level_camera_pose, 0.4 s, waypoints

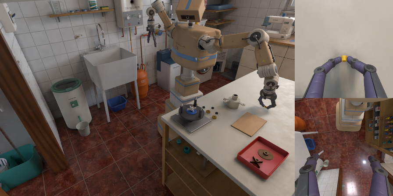R 20 367 1408, 0 100 0, 39 0 -92, 126, tips 0 -74 146, 0 74 147. L 758 676 878, 30 94 19, 52 0 -86, 10, tips 0 14 146, 0 -12 146. Base. Camera 702, -3 55 84, 100 5 0
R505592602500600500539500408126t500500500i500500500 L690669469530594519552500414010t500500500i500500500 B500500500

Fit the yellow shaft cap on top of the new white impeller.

L689670469551580531552500414000t500491497i500512495
